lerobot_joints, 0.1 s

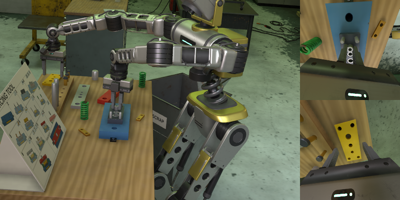R joints 85 56 -105 40 -77 76 -74, 490 -566 39, 0 -1 -100, 83 -56 0, 74. L joints 98 1 -109 93 -83 71 -42, 371 -63 67, 1 0 -100, -75 66 -1, 17. Torso joints 379. Base. Camera 1075 1547 833, -43 -82 -38, -90 44 7
{"right_j1.pos": 85.1, "right_j2.pos": 56.4, "right_j3.pos": -104.6, "right_j4.pos": 39.6, "right_j5.pos": -77.4, "right_j6.pos": 75.9, "right_j7.pos": -74.1, "right_grip.pos": 68, "left_j1.pos": 97.9, "left_j2.pos": 1.3, "left_j3.pos": -109.0, "left_j4.pos": 92.9, "left_j5.pos": -82.9, "left_j6.pos": 70.7, "left_j7.pos": -41.8, "left_grip.pos": 16, "t1.pos": 379.0, "forward.pos": 0.0, "left.pos": 0.0, "turn_left.pos": 0.0}

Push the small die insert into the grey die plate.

{"right_j1.pos": 85.2, "right_j2.pos": 56.5, "right_j3.pos": -104.6, "right_j4.pos": 39.7, "right_j5.pos": -77.4, "right_j6.pos": 76.0, "right_j7.pos": -74.1, "right_grip.pos": 68, "left_j1.pos": 97.9, "left_j2.pos": 1.3, "left_j3.pos": -109.1, "left_j4.pos": 93.1, "left_j5.pos": -83.0, "left_j6.pos": 70.6, "left_j7.pos": -41.7, "left_grip.pos": 30, "t1.pos": 378.7, "forward.pos": 0.0, "left.pos": 0.0, "turn_left.pos": 0.0}
